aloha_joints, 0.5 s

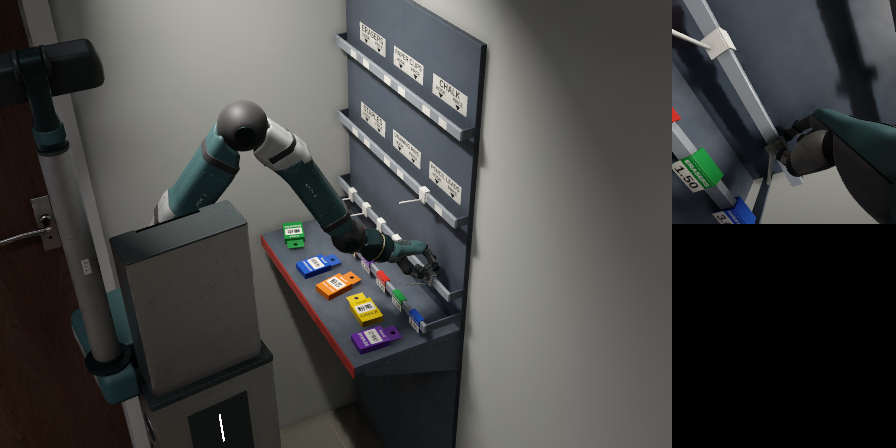R joints 109 29 123 -29 -24, -129 -541 114, -36 -28 -89, 2 -96 29, 0, tips 21 56 117, 21 80 126, 6 43 74. Torso joints 603. Base. Camera -1301 351 1287, 72 -40 -57, -51 -86 -3
[1.905, 0.499, 2.148, -0.508, -0.427, 0.00, 0.021, 0.056, 0.117, 0.021, 0.080, 0.126, 0.006, 0.043, 0.074, 0.603, 0.000, 0.000, 0.000]

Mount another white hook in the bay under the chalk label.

[1.913, 0.283, 2.257, -0.442, -0.411, 0.00, 0.022, 0.065, 0.111, 0.021, 0.073, 0.126, 0.006, 0.043, 0.074, 0.603, 0.000, 0.000, 0.000]
